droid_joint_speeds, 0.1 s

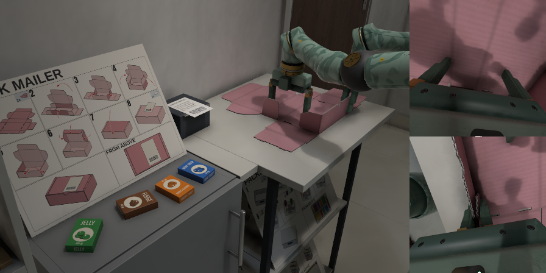R joints 66 29 -67 101 101 -106 9, 479 -74 25, 1 24 -97, 100 -3 1, 11. L joints 77 -8 -51 34 80 -112 -21, 620 31 15, 0 0 -100, -100 2 0, 110. Torso joints 280. Base. Camera 72 1045 542, 58 -65 -49, -75 -66 -1

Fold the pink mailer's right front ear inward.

[-0.03, 0.12, 0.05, 0.00, 0.03, 0.02, -0.18, 0.59, 0.00, 0.00, 0.00, 0.00, 0.00, 0.00, 0.00, 0.00, 0.000, 0.000, 0.000, 0.00]
